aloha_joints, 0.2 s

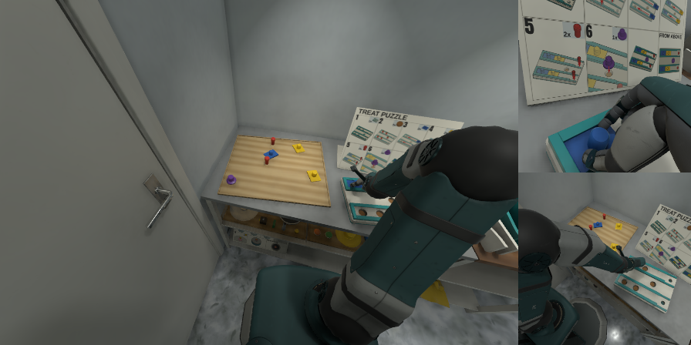R joints 25 21 130 -17 39, 545 -190 51, 39 24 -89, 57 -82 3, 17, tips 15 25 124, 15 70 125, 7 44 71. Torso joints 530. Base. Camera 17 183 678, 64 9 -76, 14 -99 0
[0.437, 0.368, 2.263, -0.293, 0.687, 0.17, 0.015, 0.025, 0.124, 0.015, 0.070, 0.125, 0.007, 0.044, 0.071, 0.530, 0.000, 0.000, 0.000]

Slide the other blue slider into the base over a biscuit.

[0.435, 0.330, 2.264, -0.258, 0.689, 0.18, 0.015, 0.024, 0.125, 0.015, 0.070, 0.125, 0.007, 0.044, 0.073, 0.530, 0.000, 0.000, 0.000]
